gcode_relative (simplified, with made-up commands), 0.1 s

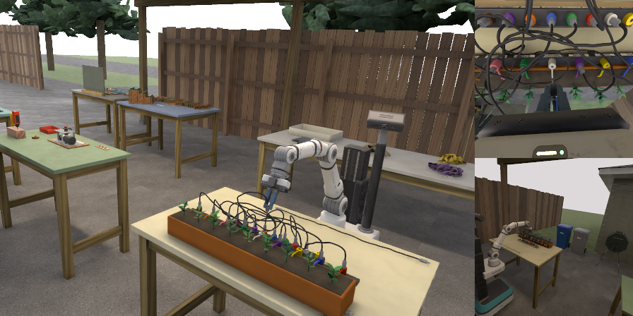R 749 2 214, 49 6 -87, -13 99 0, 12. Base. Camera 1868 740 816, -74 -61 -29, -65 76 6

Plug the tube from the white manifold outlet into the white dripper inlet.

G91 G1 X4.9 Y0.7 Z-13.6 A0.1 B-1.7 C-1.0 S0.0
